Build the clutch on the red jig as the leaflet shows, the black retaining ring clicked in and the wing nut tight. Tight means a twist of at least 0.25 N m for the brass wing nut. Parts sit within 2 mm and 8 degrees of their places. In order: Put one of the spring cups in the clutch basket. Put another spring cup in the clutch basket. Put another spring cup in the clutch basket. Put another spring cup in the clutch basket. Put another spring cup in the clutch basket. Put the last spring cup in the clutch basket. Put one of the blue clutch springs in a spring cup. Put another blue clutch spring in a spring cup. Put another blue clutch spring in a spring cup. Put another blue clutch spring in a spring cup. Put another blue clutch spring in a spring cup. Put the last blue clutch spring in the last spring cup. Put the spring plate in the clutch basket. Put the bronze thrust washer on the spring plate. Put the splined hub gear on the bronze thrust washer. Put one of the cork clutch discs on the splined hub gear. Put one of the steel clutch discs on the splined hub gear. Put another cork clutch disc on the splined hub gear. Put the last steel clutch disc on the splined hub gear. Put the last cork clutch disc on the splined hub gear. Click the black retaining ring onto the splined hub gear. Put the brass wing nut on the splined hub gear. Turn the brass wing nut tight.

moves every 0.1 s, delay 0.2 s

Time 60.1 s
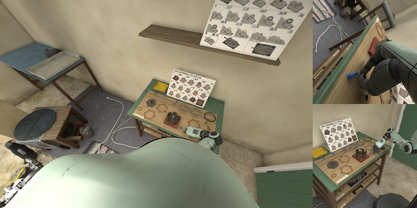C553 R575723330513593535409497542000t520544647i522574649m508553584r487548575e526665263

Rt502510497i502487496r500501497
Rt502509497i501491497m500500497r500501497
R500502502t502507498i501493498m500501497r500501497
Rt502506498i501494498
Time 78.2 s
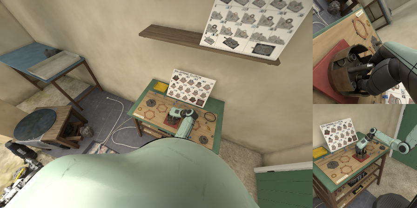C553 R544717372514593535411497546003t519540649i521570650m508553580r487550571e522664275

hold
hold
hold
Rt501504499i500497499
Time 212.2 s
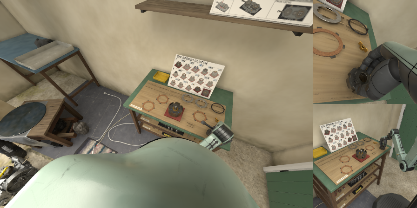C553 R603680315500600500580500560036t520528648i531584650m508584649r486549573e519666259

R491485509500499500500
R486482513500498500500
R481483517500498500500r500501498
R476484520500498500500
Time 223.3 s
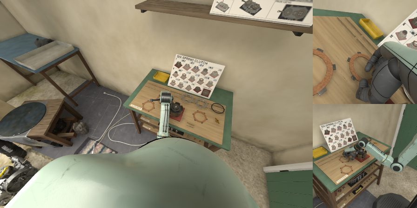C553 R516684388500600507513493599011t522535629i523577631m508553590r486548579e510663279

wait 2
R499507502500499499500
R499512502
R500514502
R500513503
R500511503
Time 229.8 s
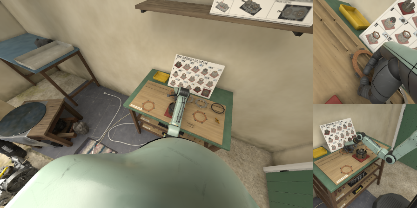C553 R546687402501600507510493599001t522541629i525567631m508554576r486552568e522657294

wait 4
Rt501503498i501497498
Rt500501500i500499500
Rt500499500i500501500
hold
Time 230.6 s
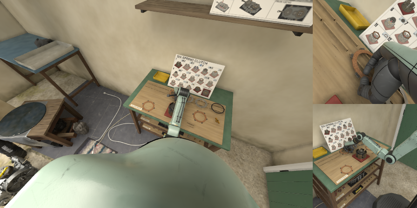C553 R546687402501600507510493599001t522541629i525567631m508554576r486552568e522657294

Rt500498500i500502500
Rt500497500i499505500m500499503r500499503
Rt500494500i499508500m500498508r500499506
Rt500494501i499508500m500498509r500499506
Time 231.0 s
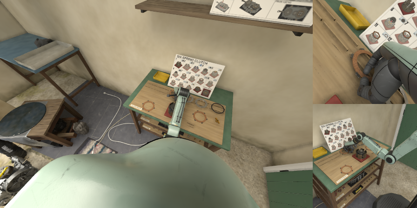C553 R546687401501600507510493599003t522539629i525569631m508554576r486552568e522657294

Rt500496500m500500508r500499506
Rt501500500m500500505r500498505
Rm500500504r500498505
Rt500501500m500500502
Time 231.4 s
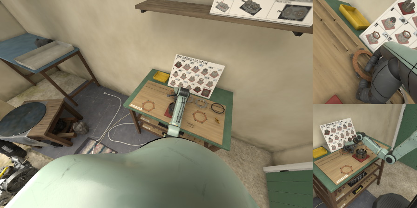C553 R546687402501600507510493599012t522534629i523577631m508552586r486551575e522657294

R501502503
R501499503
R500495503
R500493503
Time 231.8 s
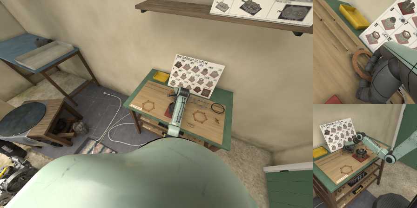C553 R546687401501600507510493599011t522535629i523578631m508552589r486549579e522657294

R500491503
R500489503
R500491503
R500497503
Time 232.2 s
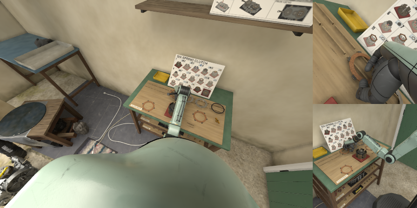C553 R546682402501600507510493599011t522535629i523578631m508552589r486549579e522656295

hold
hold
R500501503
hold
R501501503
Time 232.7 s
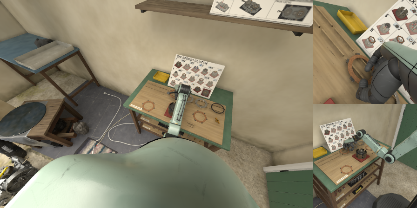C553 R546680402501600507510493599011t522535629i523578631m508552589r486549579e522656296

hold
hold
hold
Rt500499501i500502502m500500501
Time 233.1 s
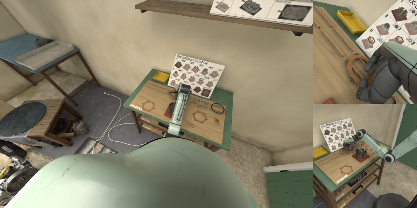C553 R546679401501600507510493599011t522535629i523578631m508552589r486549579e522656296

Rt501492510i499511512m499501512
Rt501478519i501529519m498517541
Rt501466517i503539514m499544554
Rt498464508i507532505m501568543
Rt497475500i507516499m502549518
Rt497488498i505506499m501529502
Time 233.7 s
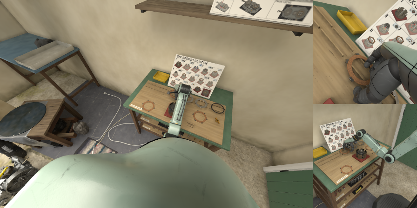C553 R546679401501600507510493599042t523519645i523600649m506559620r486549579e522656296

Rm501512500
Rm500507500
Rt500499500
hold
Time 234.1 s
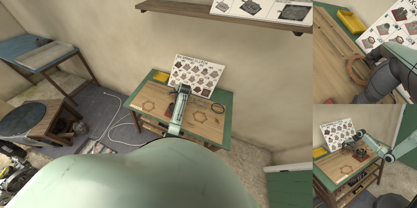C553 R546679401501600507510493599115t520488648i531626649m508623650r486549579e522656296

R500500507499502500500
R500497513499508499500
R500496518498513498500
R500498520497515498500
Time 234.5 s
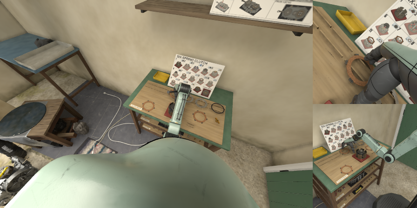C553 R546678403501600506513494599115t520487647i531625649m508625650r486549579e522655297

R500501521497516498500
R500506520497515498500
R500506516498511498500
R500504509499505499500
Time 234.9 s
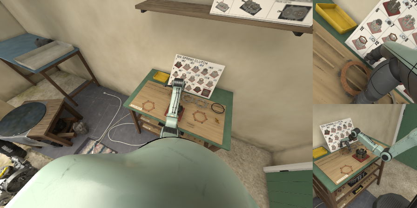C553 R546677409504600502533497594115t520487647i531625649m508626650r486549579e520651305

hold
hold
hold
hold
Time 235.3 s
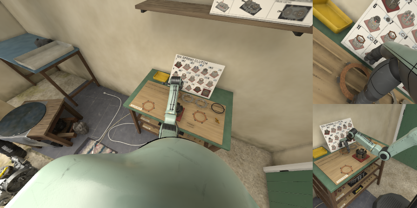C553 R547678412505600499543498590115t520487647i531625649m508626650r486549579e519649309

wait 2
R500508504500501500500
R500514504
R500515504
R500513504
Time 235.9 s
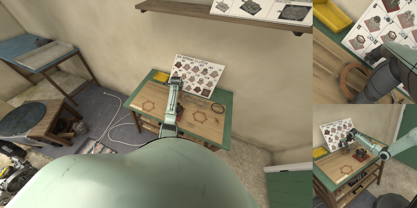C553 R547678412506600500543498590115t520487647i531625649m508626650r486549579e519649308

R500512503
R500510503
hold
hold
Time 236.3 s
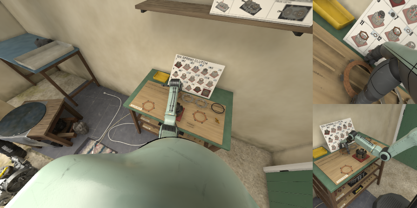C553 R546684412505600499543498590115t520487647i531625649m508626650r486549579e519650307

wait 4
Ri500498501m500498500
Ri500495501m500495500
hold
Ri500502499m500499500
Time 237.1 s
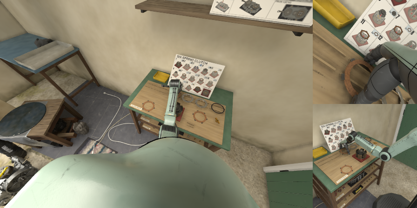C553 R546684412506600500543498590115t520486647i531624649m508624650r486549579e519650307

Rt500506502i500505499m500498501r500500499
Rt500508502r500500497
Ri500503499r500500496
Rt499505501i499499500m501496500
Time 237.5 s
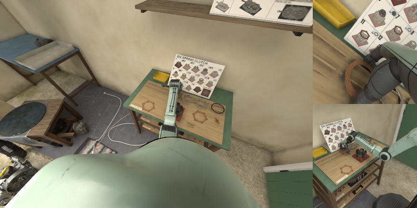C553 R546684412506600500543498590115t520486647i531620651m508623650r486549579e519650307

Rt499503501r500500497
Rr500500497
Rt500504501r500501497
hold
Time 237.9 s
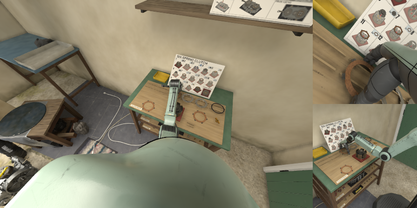C553 R546684412506600500543498590115t520488648i531622650m508624650r486549575e519650307

hold
hold
hold
R500499502
R499494501
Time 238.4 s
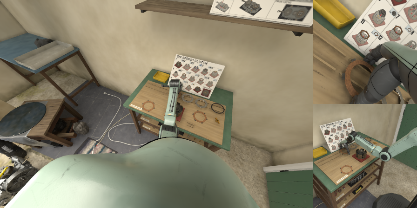C553 R546684412506600500543498590115t520488648i531621650m508624650r486550572e519650307

R499489499500499500500
R499486496500498500500
R499484491499497500500
R499481487499496500500
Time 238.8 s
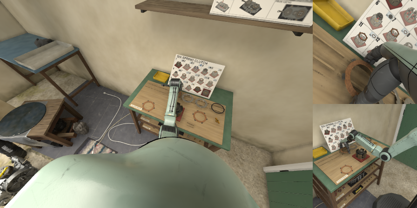C553 R546681411506600500542498591115t520488648i531621650m508624650r486550572e519650306

R498478484499494500500
R497477480499493500500
R497476474499491500500
R497476469499489501500
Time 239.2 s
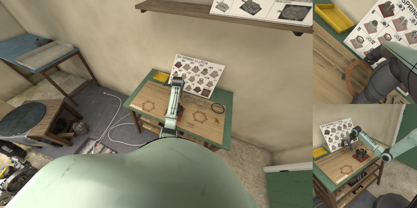C553 R545670403506600500535498594115t520488648i531621650m508624650r486550572e519652303

R496479464499487501500
R495484460499486500500
R495493458499485500500
R495501458498485501500
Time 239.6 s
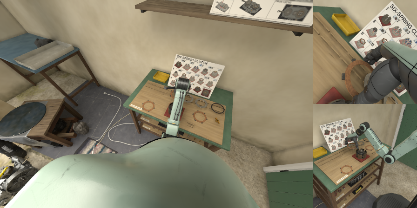C553 R543659387506600502518497598115t520488648i531621650m508624650r486550572e520656296

R496510463498488501500
R497516471499491500500t499504501i501499500m499496500r500501499
R497517479499494500500
R498514487499496501500
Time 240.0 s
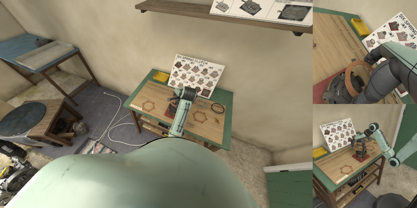C553 R541660369506600503498497600115t520488648i531621650m508624650r486550572e520661284

R500509495
Rt500507502i499498501m501493501
R500503503499500500500
hold
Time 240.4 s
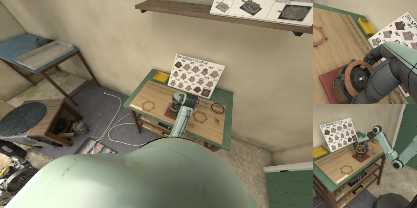C553 R540664363505600503493497600115t519488648i532620650m507624649r486551571e518664276

R500502502
R500504501502499502500
R500507500505498504500
R500509500506498505500
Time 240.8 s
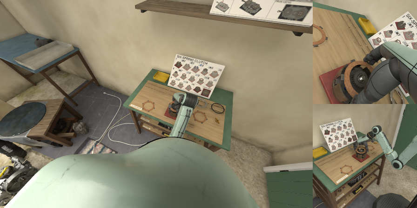C553 R540665363505600502493498600114t520488648i531619651m508623650r486551571e518664276

R500508500505498504500
R500508501503499502500
R500508502
R500507502498500501500
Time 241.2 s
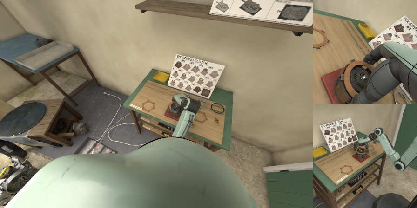C553 R540667363499599510490490599114t520488648i531619651m508623650r486551571e517665271

R501506503495500501500
R501505503494500500500
R501505503494500500500
R501504502
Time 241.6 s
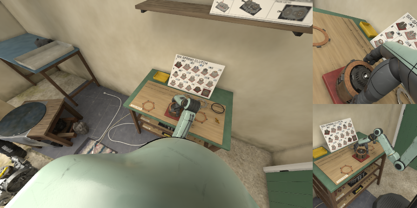C553 R540669363498600508490492599114t520488648i531620651m508623650r486551571e518665271

Rt499506501i499496500
hold
R500502502
R500502502t499505502i500497501m500495501
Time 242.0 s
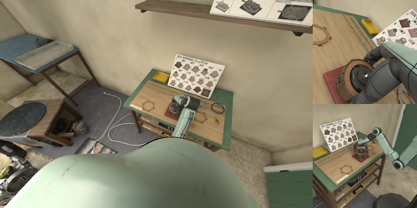C553 R540670363498600503490497599115t520488648i531621650m508623650r486551571e519664274

Rt500502500i500499500m500498500
Rt501500500i500501500m500501500
Rt500499500i500501500
Rt500499500i500501500m500501500
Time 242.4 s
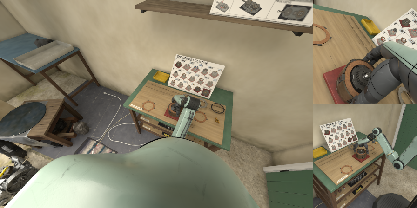C553 R540670363498600503490497599115t519488647i531621650m508624650r486551571e519664274

Rt500499500i500501500
Rt500497499i500502500m500501500
Ri500502500m500501500
Rt500499500r500499503
Rt500502501r500498506
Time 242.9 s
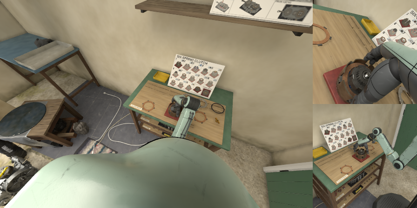C553 R540670363498600503490497599115t519485647i532624650m508625650r486551571e519664274

Ri499500500r500499506
R500499502r500499505
R500496502
R500493502t500501500
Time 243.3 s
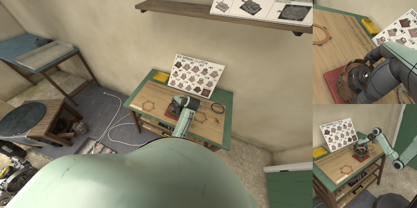C553 R540670363498600503490497599115t519485647i531625649m508625650r487549577e519664274

R500491503r500500501
R500489503
R500489502
R500494502
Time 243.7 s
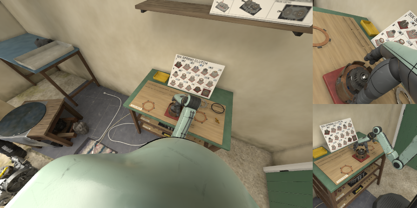C553 R540667363498600503490497599115t520486647i531625649m508625650r487548579e519664275

hold
hold
hold
Rm500499500
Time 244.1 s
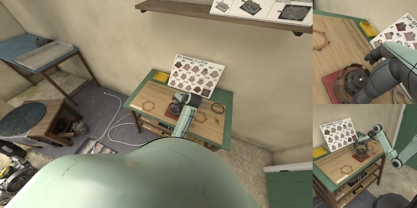C553 R540663363498600503490497599115t520487647i531625649m508625650r487548580e520663277

Ri497501500m499482499
Ri493501499m498452485
Ri491500499m499437458
Ri493501499m501451445
Rm502478459
Rm501494482
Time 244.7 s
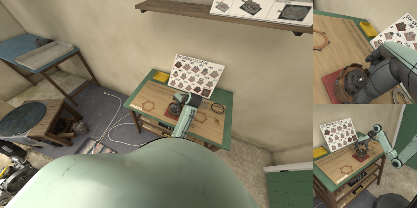C553 R540663363498600503490497599093t520487647i524622650m506575632r487548580e520663277

Ri499502499m501499494
hold
Rm500500499
hold
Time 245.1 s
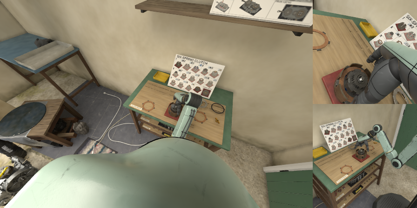C553 R540663363498600503490497599081t520487647i520624649m508553591r487548580e520663278

hold
R506500508t500504502i499500500
R511498514t500501501i500503499
R516498520499500500500
R521500525
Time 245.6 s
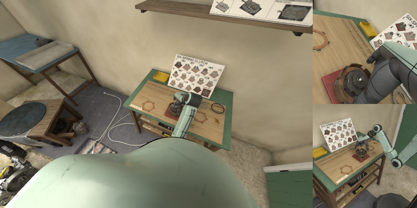C553 R540663363498600503490497599081t519487647i520621650m508553590r487548580e521663279

R525502531500501499500
R529505535500501499500
R530510537499501499500
R531515537
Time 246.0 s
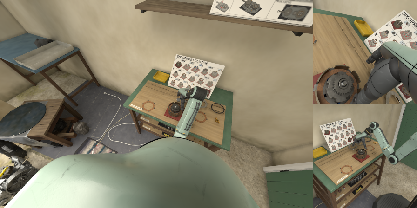C553 R550662374498600502490498599080t519488648i520622650m508553590r487548580e527658288

R530520536500501499500
R528524534
R525525530501501498500
R521523526
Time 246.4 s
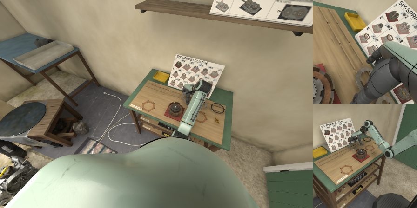C553 R563667389498600499491501600080t519488648i520622650m508553590r487548580e534651299

R516519520501501499500
R512515515
R507510510
hold
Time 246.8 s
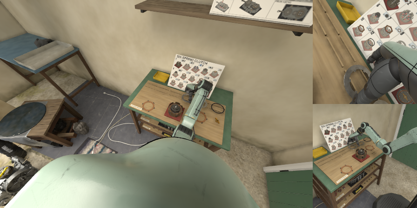C553 R572676398499600499492501600080t519488648i520622650m508553590r487548580e539646304

hold
hold
R500508503500501500500
R500514503
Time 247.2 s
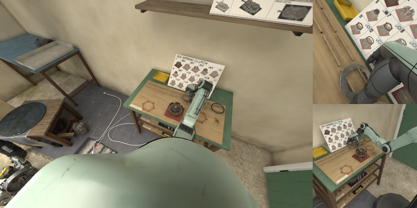C553 R574678400500600500492500600080t519488648i520622650m508553590r487548580e540645305

R501515503
R501513504
R501511504
R501509504
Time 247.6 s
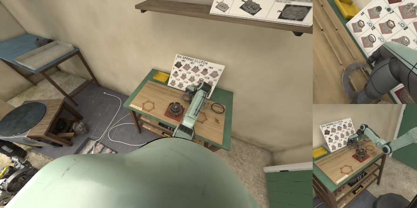C553 R574681400500600500493500600080t519488648i520622650m508553590r487548580e539646304

R501506503
hold
Ri500503499
Ri500503499
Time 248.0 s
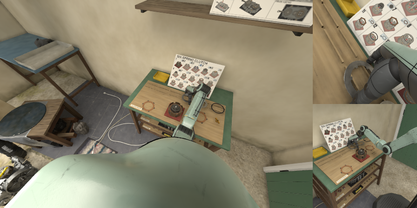C553 R574685400500600500493500600080t519488648i520622649m508553590r487548580e539647304

Ri500503499
Ri500503499
hold
Rt500503501i500501500
Rt500507501i500495501
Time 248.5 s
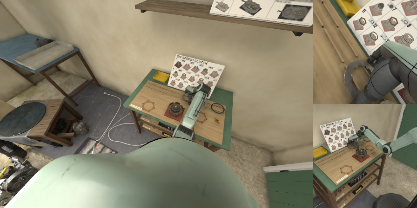C553 R574685400500600500493500600082t519488648i520625648m508553590r487548580e539647304

Rt500510501i500492502
Rt500511500i500491501
Rt500504500i500493501
Rt500500501i500498500
Rt500504502i500494502m500500498r500500498
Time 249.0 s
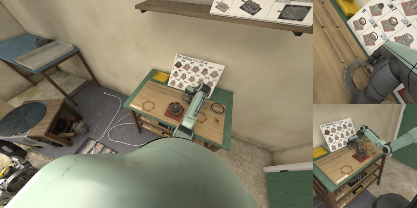C553 R574685400500600500493500600071t520496649i520619650m508553590r487548580e539647304

Rt500507501i500494502m500499496r500500496
hold
Ri500494501m500500496r500500496
Rm500500496r500500497
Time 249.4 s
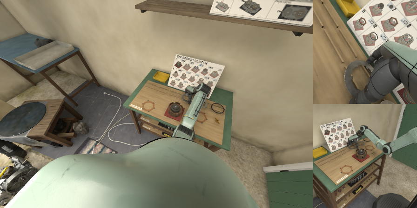C553 R574685400500600500493500600069t519496649i520617650m508552588r487548578e539647304

Rm500500496r500500497
Rm500500496r500501497
hold
Rm500501497r500501498
